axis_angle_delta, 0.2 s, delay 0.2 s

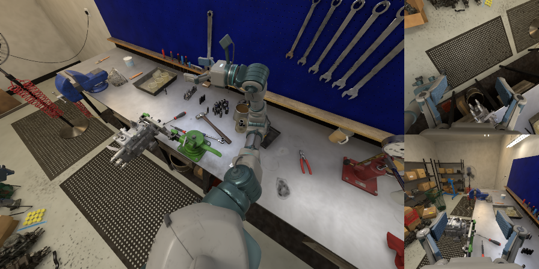R 352 -361 604, 94 32 -7, 32 -95 4, 96. L 582 346 365, 26 19 -95, 93 -31 20, 96. Base. Head -46 55. Camera -3 -53 858, 41 -41 -82, -72 -70 -2

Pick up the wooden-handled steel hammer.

right position: 0.7 -0.7 -0.4; rotation: 0.76 0.64 0.07 0.4
left position: 0.6 -0.5 -0.1; rotation: 0.88 0.48 0.03 0.5
base: -0.3 1.3 -8.0
